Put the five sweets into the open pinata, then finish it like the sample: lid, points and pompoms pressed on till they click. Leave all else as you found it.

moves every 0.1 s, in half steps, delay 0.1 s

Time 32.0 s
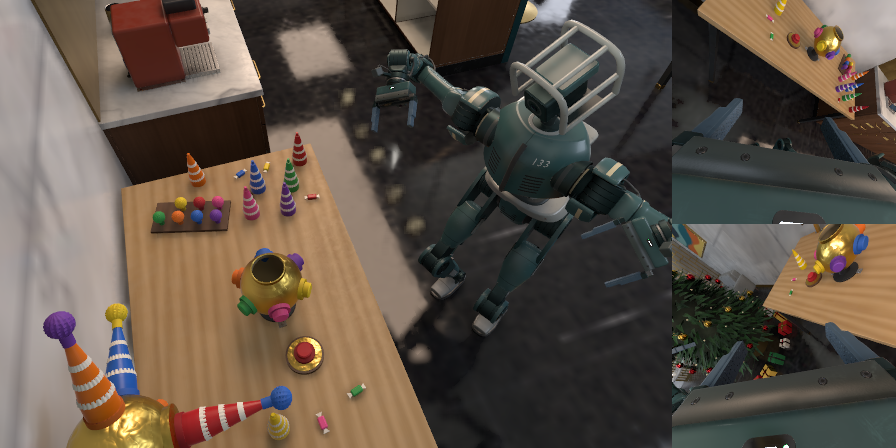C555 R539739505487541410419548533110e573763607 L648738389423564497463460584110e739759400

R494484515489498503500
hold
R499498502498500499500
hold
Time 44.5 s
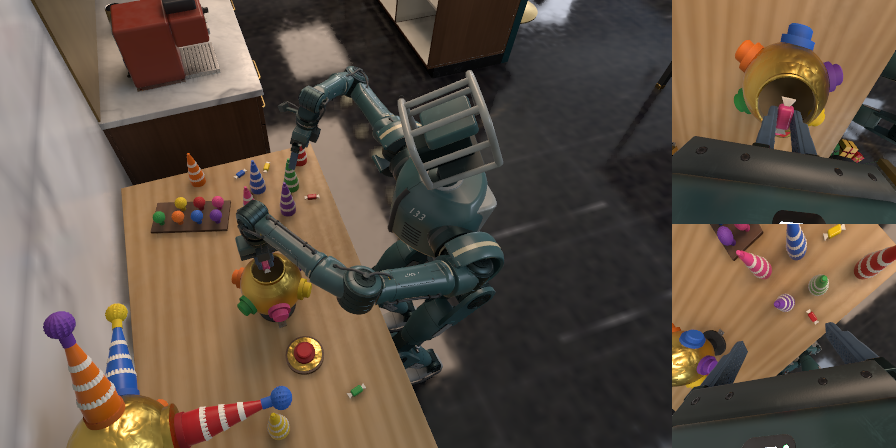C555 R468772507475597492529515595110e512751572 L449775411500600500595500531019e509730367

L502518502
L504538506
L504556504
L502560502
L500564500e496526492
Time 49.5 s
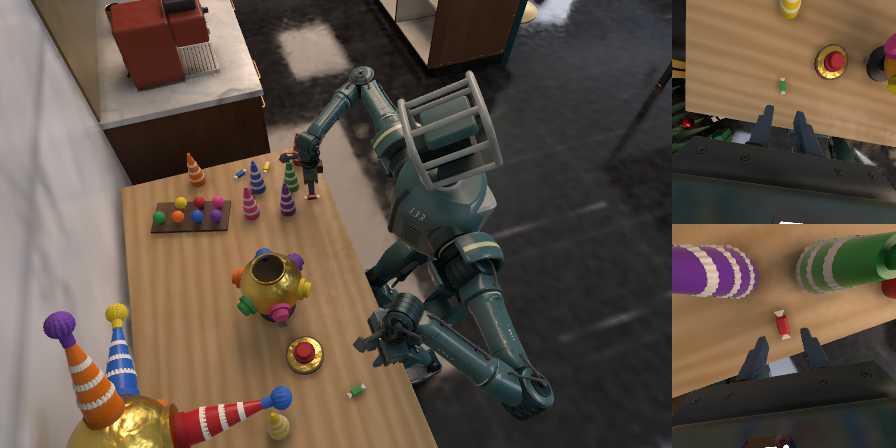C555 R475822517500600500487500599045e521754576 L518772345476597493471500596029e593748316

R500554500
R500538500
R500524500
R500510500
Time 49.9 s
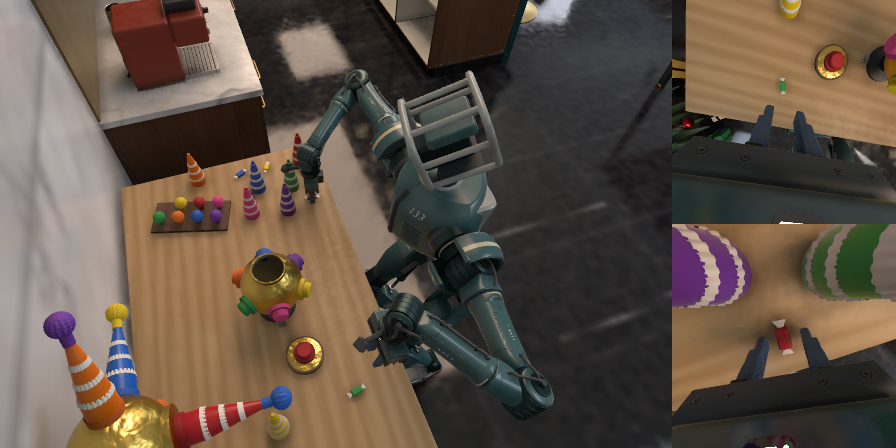C555 R475835517500600501487499599045e517756574 L518772345476597493471500596029e593748316

hold
hold
R500500500500500500470
hold
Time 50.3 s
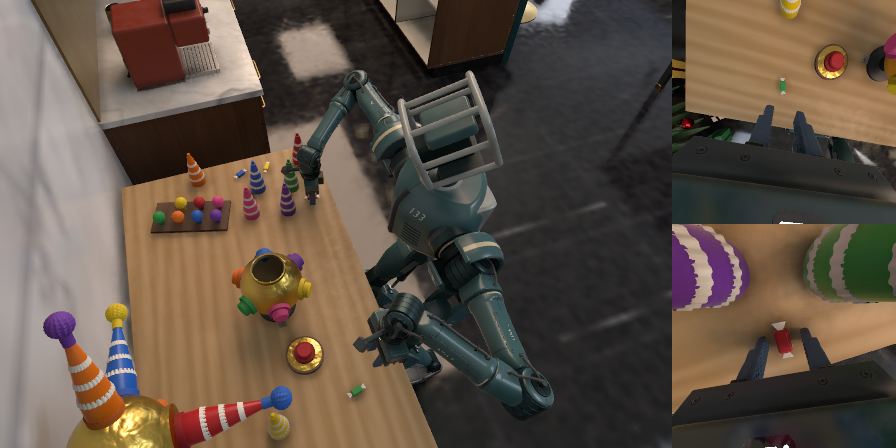C555 R475836517500600501487499599045e517757574 L518772345476597493471500596029e593748316

hold
hold
hold
hold
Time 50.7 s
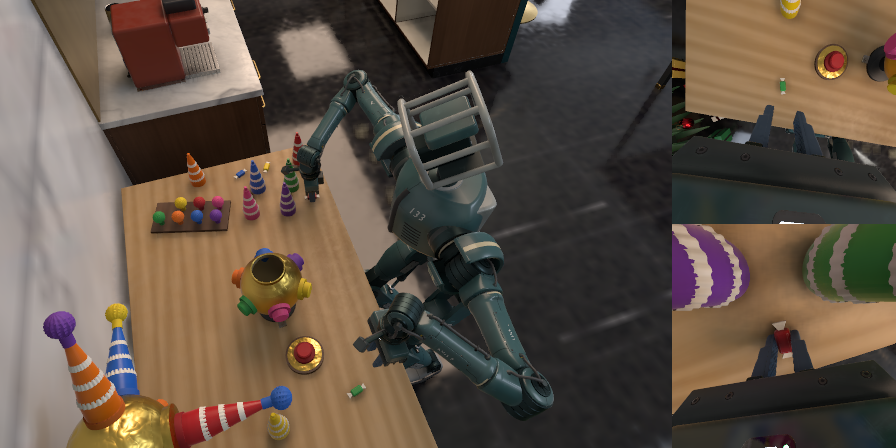C555 R475836517500600501487499599019e517757574 L518772345476597493471500596029e593748316

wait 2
R500482500
R500464500
R500446492500502500500
R499438482500504500500
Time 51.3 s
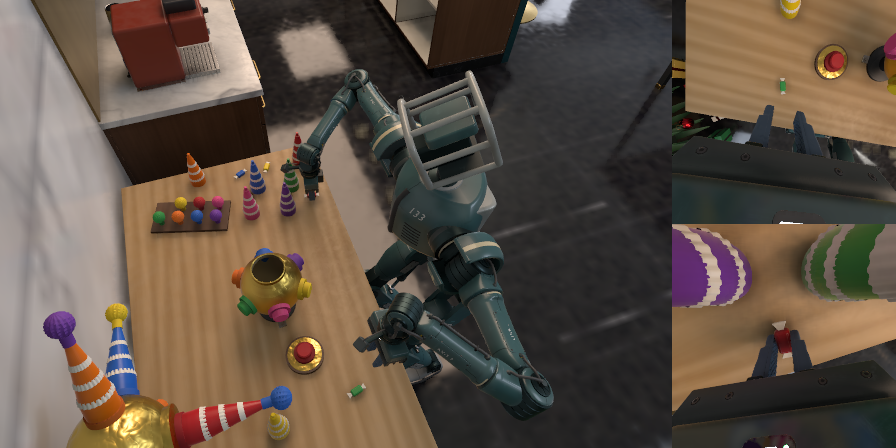C555 R475833517500600501487499599019e518756575 L518772345476597493471500596029e593748316

R496426462500514500500
R495420440500526500500
R494420426500538498500
R493422421502546498500e418508459
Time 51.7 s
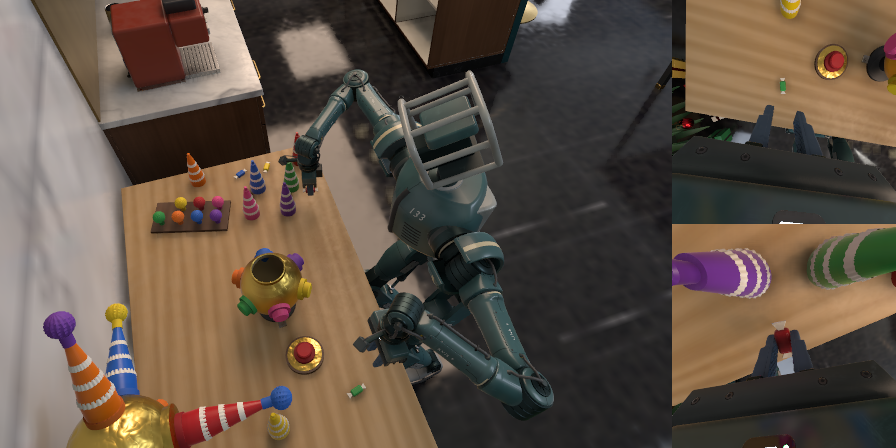C555 R475818509500600501497499600019e514756573 L519772345476597493471500596029e593748316

R491424421502550498500e415498451
R489426419502550500500
R487428417500550500500
R487430413500550500500
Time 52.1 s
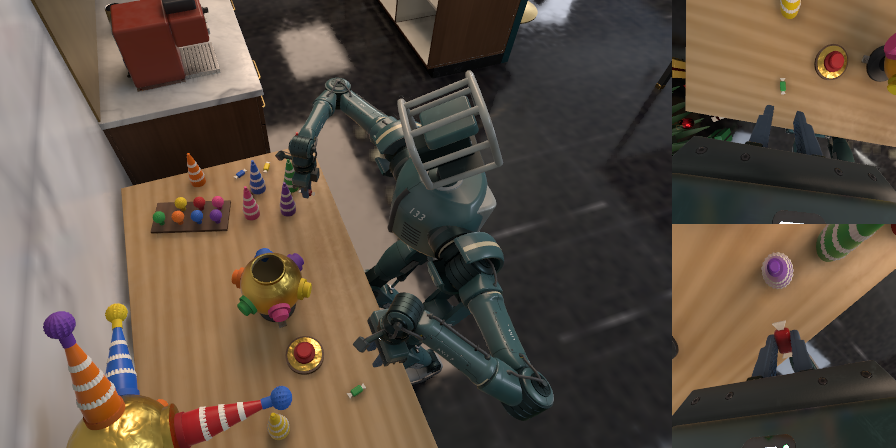C555 R473802493501600502530498595019e497756563 L518772345476597493471500596029e593748316

R483432413500550500500
R481436411502550500500e433458414
R479440409500550500500e447436417
R477442409500550502500e459430417
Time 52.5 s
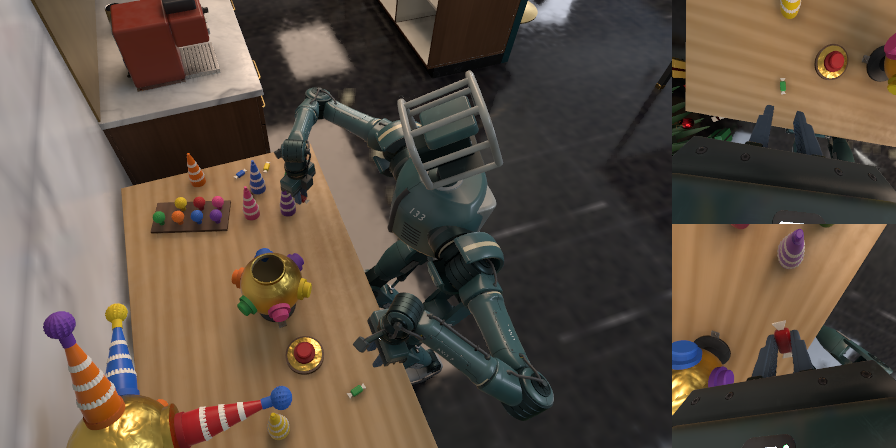C555 R470787475502600503561497579019e481752546 L518772345476597493471500596029e593748316

R475446406500550502500e465440414
R473452404500550502500e473438408
R470458402500548502500e481442409
R468462402498548504500
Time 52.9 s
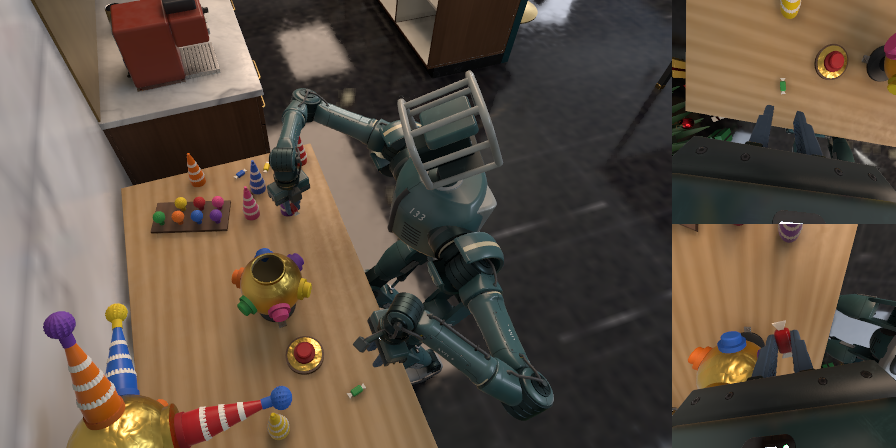C555 R465776456502600503585497553019e473738528 L518772345476597493471500596029e593748316

R466470400498550504500
R462480398498550502500
R460492398498550502500
R460500398498548504500
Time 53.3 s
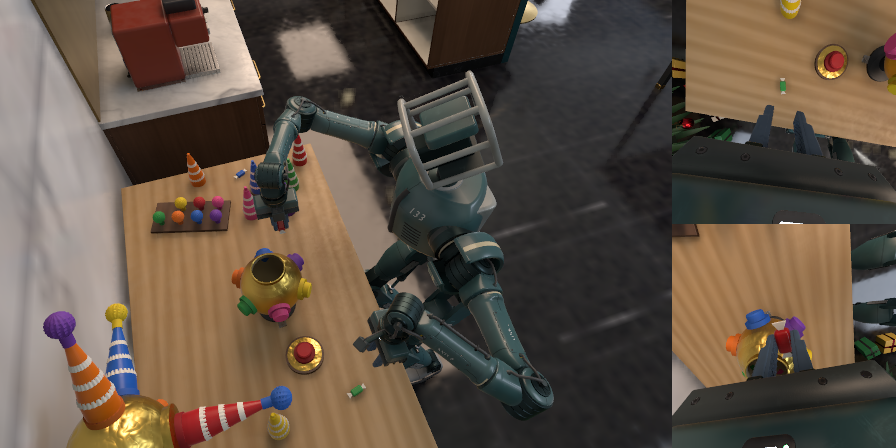C555 R458770435501600502598498520019e471730507 L518772345476597493471500596029e593748316

R463512406498544504500
R469522420498540502500
R477526445498530502500
R486524469498518502500
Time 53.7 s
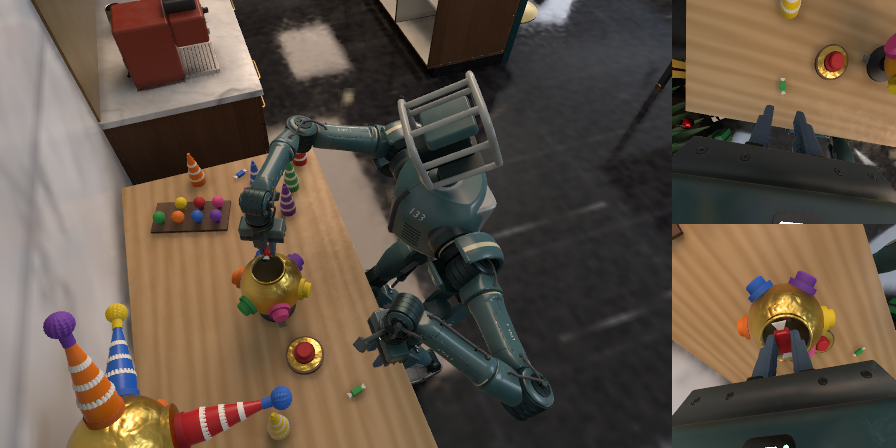C555 R451771415500600501599500487019e473730486 L518772345476597493471500596029e593748316

R493514488498508502500
hold
hold
hold
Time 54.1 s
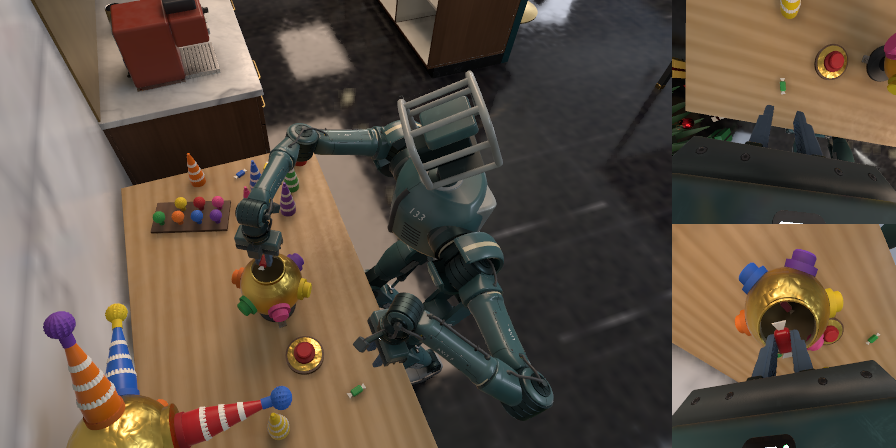C555 R450774411499600499598500479019e473732482 L518772345476597493471500596029e593748316

R506518498
R510538497
R510556499
R506562500
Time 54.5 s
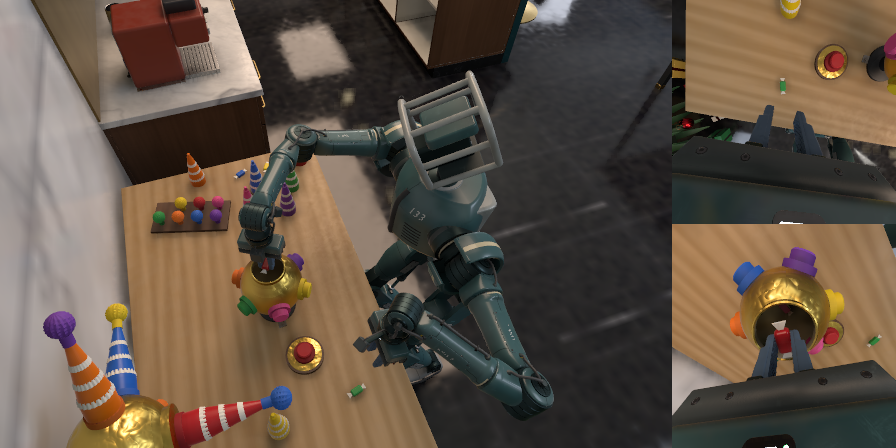C555 R451779411499600499598500479019e473733483 L518772345476597493471500596029e593748316

R502566500
R502566500
R500564500
R500556500
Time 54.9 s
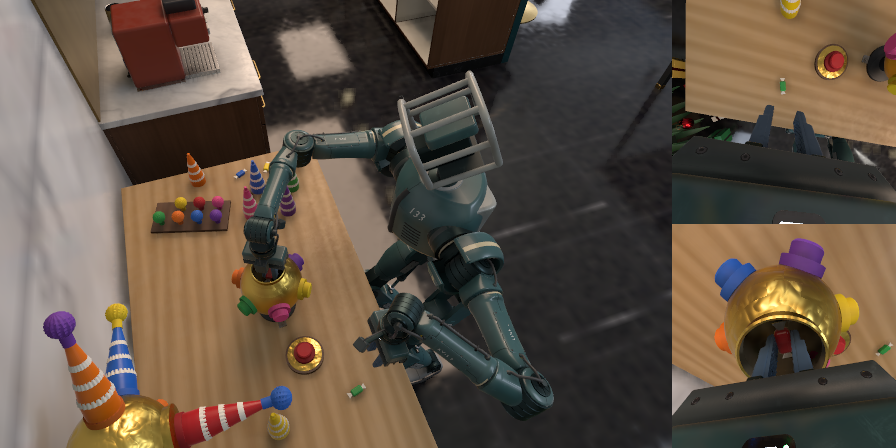C555 R451792411500600499598500479019e471740484 L518772345476597493471500596029e593748316

R500540500
R500524500500500500510
R500512500
hold
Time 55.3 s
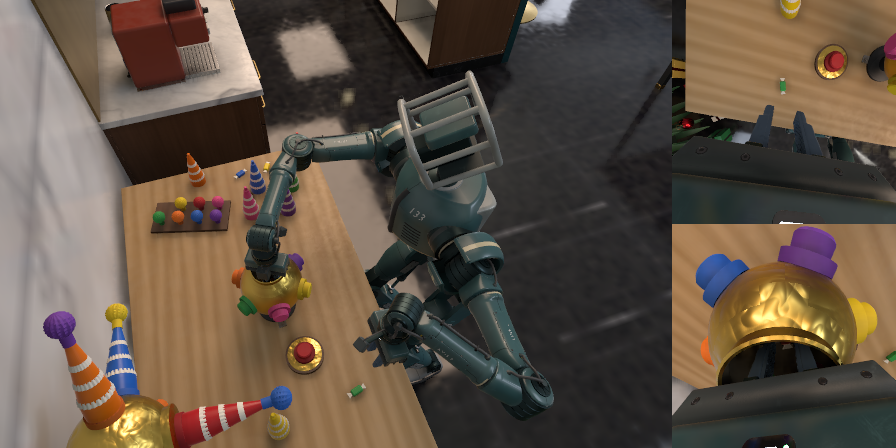C555 R451800411500600499598500479029e470744485 L518772345476597493471500596029e593748316

hold
hold
hold
hold
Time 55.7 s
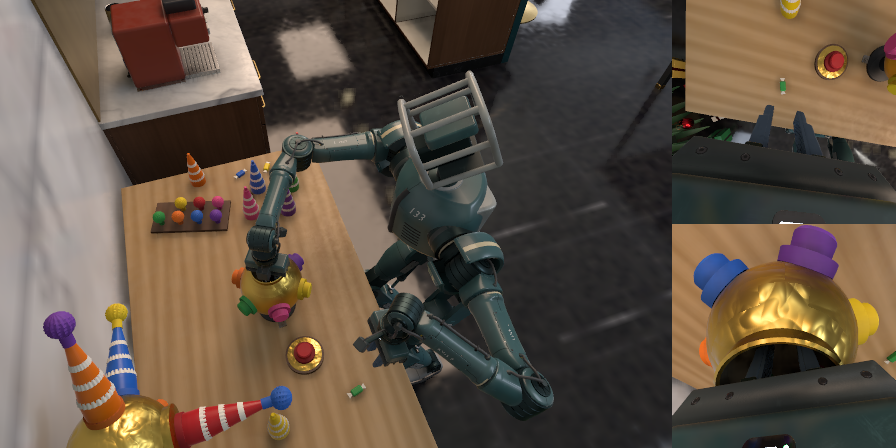C555 R451800411500600499598500479029e470744485 L518772345476597493471500596029e593748316

R500482500
R500460502
R500428500
R500408500
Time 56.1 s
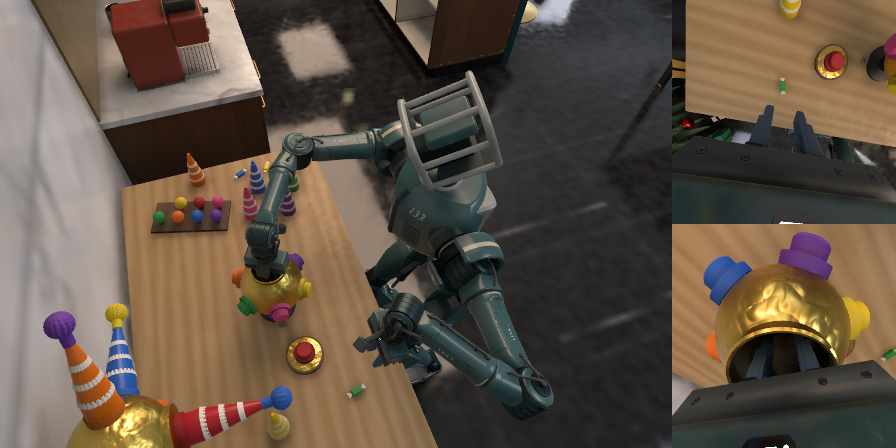C555 R452795411500600499598500479029e470743485 L518772345476597493471500596029e593748316

R500400502
R497406510500500500517
R488428533
R478452561
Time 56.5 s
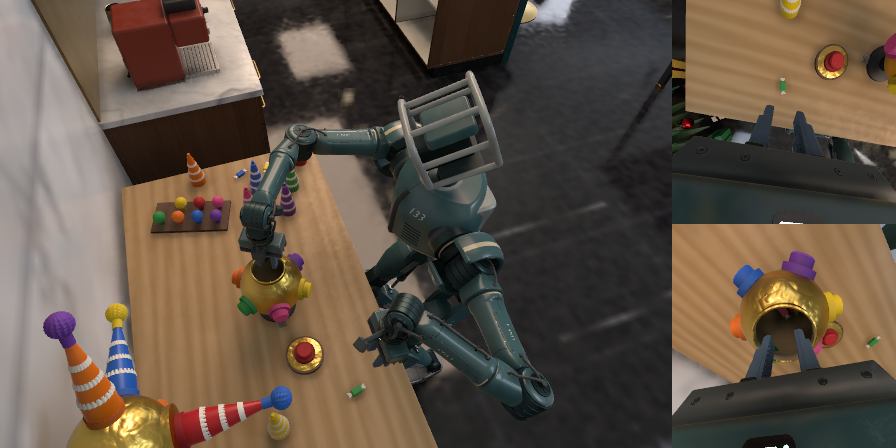C555 R451775412499600499598500479034e472734484 L518772345476597493471500596029e593748316

R469478586502506500500e494482572
R464492602506512504500
R462504608512524509500
R462510610515536513500
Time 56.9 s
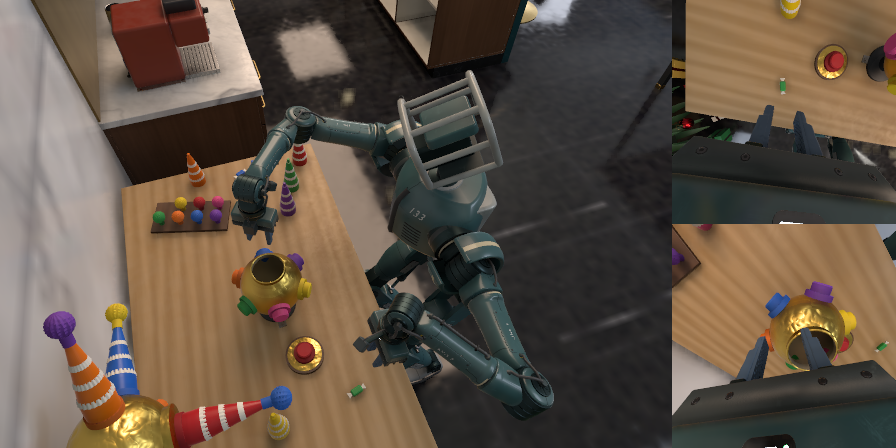C555 R444771431497600502596503473046e471730497 L518772345476597493471500596029e593748316

R462512608515544515500
R464514608515548517500
R464514610513548517500
R464514610509548519500
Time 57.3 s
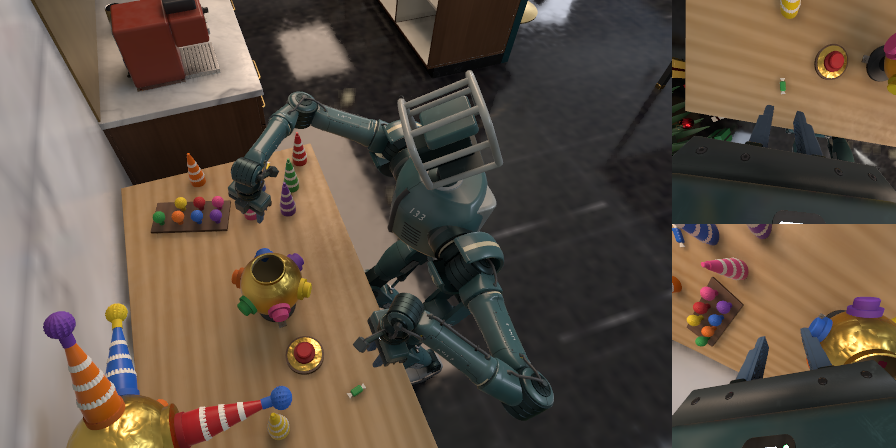C555 R436774453489598514582517445046e472729512 L518772345476597493471500596029e593748316

R464516608505548518500
R466516608503548518500
R466516608501548516500
R466516606499548516500e523512561
